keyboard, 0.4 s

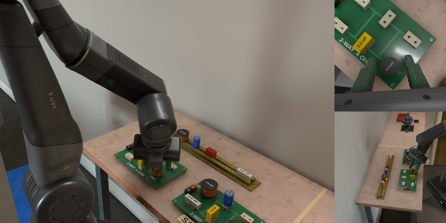R -7 513 648, 2 90 44, 100 0 -4, 43. Camera 563, 2 47 88, 100 -4 0

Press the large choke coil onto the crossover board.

> d14 r28 w47 e12 z5
